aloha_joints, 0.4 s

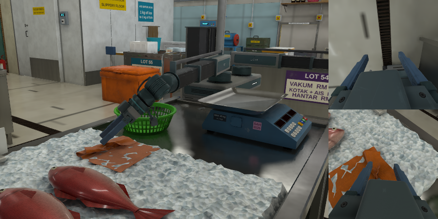R joints 79 221 216 -41 -62 64, 99 -1129 829, -48 -57 -67, -75 66 -4, 56. L joints 0 154 189 0 -90 0, 793 170 750, 0 0 -100, 0 -100 0, 80. Torso joints 499. Camera 776 -1746 1168, -56 79 -26, 81 58 1
[0.001, 0.154, 0.189, -0.001, -1.572, -0.001, 1.00, 1.377, 0.221, 0.216, -0.715, -1.078, 1.120, 0.69, 0.499]

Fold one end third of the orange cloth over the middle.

[0.001, 0.154, 0.189, -0.001, -1.572, -0.001, 1.00, 1.380, 0.217, 0.213, -0.718, -1.039, 1.099, 0.69, 0.499]
